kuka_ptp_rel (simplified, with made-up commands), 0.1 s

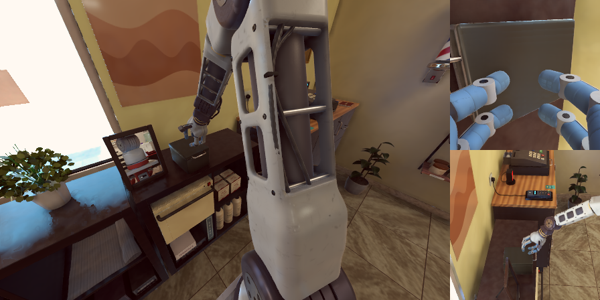R joints 18 19 114 41 19 -57, 879 -140 167, 57 4 -82, 82 4 57, 26, tips 18 -21 147, 18 20 147, -18 21 147, -18 -21 147. Torso joints 408. Camera 282 134 519, 66 -52 -54, -62 -78 0

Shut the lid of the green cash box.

PTP_REL {A1 0.26, A2 -1.71, A3 -0.06, A4 -2.35, A5 1.56, A6 2.35}
GRIP(46.0)
SET_thumb({thumb_x 0.0, thumb_y -3.6, thumb_z 0.0})
SET_index({index_x 0.0, index_y 3.8, index_z 0.0})
SET_middle({middle_x 0.0, middle_y 3.8, middle_z 0.0})
SET_ring({ring_x 0.0, ring_y -3.5, ring_z 0.1})
